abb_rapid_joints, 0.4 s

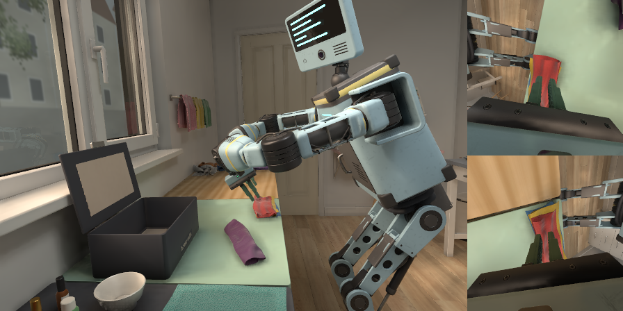R joints 110 18 -101 73 114 -91 -40, 473 -85 83, -51 5 -86, -86 -6 50, 13. L joints 98 25 -82 81 102 -98 -29, 456 108 84, -50 -12 -86, 86 5 -51, 13. Torso joints 409. Base. Camera 397 1146 389, 12 -98 -14, -99 -12 -5
T_ROB_R: MoveAbsJ [109.9,17.6,-101.1,72.5,114.4,-91.3,-39.8], vmax, fine, tool0;
T_ROB_R: g_MoveTo 12.9;
T_ROB_L: MoveAbsJ [97.9,25.4,-82.2,81.4,102.4,-98.4,-28.6], vmax, fine, tool0;
T_ROB_L: g_MoveTo 13.5;
Set_torso [409.4];
Set_base [0.0,0.0,0.0];

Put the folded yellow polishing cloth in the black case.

T_ROB_R: MoveAbsJ [109.6,15.8,-100.7,67.7,114.3,-92.8,-42.5], vmax, fine, tool0;
T_ROB_L: MoveAbsJ [97.9,25.4,-82.2,81.4,102.4,-98.5,-28.5], vmax, fine, tool0;
Set_base [-13.1,1.1,0.0];
